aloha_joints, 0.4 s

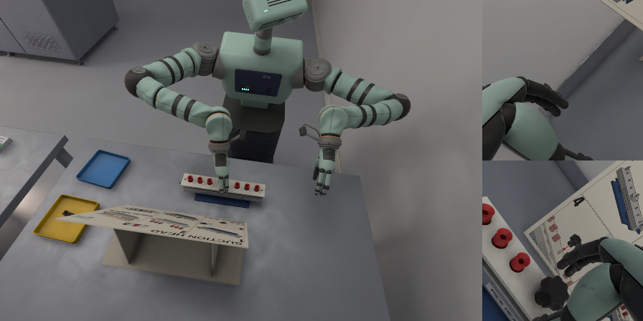R joints 104 54 -80 108 88 -83 97, 559 -67 959, 0 0 -100, 98 18 0, 60, tips 12 3 104, 20 75 105, 6 76 105. L joints 77 79 -49 126 69 -86 96, 568 223 1029, 38 -1 -93, -93 0 -38, 60, tips 12 -3 105, 20 -76 105, 5 -76 106. Torso joints 180. Base. Camera 936 2 1611, -58 -3 -81, -12 99 6
[1.340, 1.371, -0.857, 2.191, 1.207, -1.502, 1.677, 0.75, 0.012, -0.003, 0.105, 0.020, -0.076, 0.105, 0.005, -0.076, 0.106, 1.807, 0.948, -1.395, 1.885, 1.533, -1.448, 1.686, 0.74, 0.012, 0.003, 0.104, 0.020, 0.075, 0.105, 0.006, 0.076, 0.105, 0.180, 0.000, 0.000, 0.000]

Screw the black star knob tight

[1.341, 1.372, -0.857, 2.193, 1.208, -1.504, 1.679, 0.74, 0.013, -0.003, 0.105, 0.020, -0.076, 0.106, 0.005, -0.076, 0.106, 1.911, 1.052, -1.352, 2.019, 1.606, -1.518, 1.769, 0.75, 0.012, 0.003, 0.104, 0.020, 0.075, 0.105, 0.006, 0.076, 0.106, 0.180, 0.000, 0.000, 0.000]
